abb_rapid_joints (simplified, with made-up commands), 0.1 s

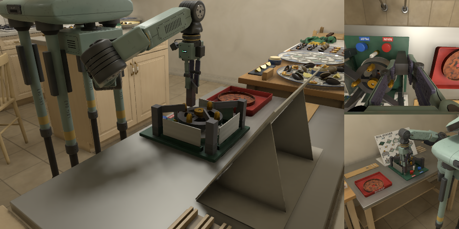R joints 42 108 -59 121 -57 105 -96, 537 138 148, 0 0 -100, -7 100 0, 26. Torso joints 553. Base. Camera 1113 -643 445, -60 70 -40, 76 64 -2
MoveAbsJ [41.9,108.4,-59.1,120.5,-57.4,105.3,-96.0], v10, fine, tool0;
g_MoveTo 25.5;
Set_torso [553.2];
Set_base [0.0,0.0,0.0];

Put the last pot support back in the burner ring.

MoveAbsJ [42.0,108.0,-59.3,120.9,-57.7,105.1,-95.9], v40, fine, tool0;
g_MoveTo 14.7;
Set_base [-0.1,-0.2,0.0];
